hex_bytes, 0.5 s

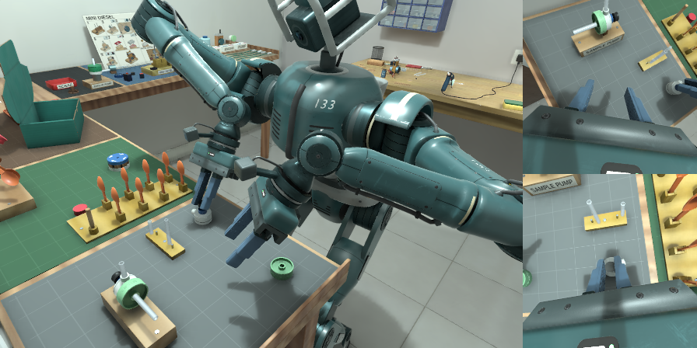R -120 435 611, -33 84 -43, -79 0 61, 17. L -34 385 421, -60 79 -8, -13 0 99, 56. Base. Camera 489, 1 51 86, 100 -3 0

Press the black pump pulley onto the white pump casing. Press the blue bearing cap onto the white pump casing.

8A379976984C801788FFF8008008008008008007E4800800800
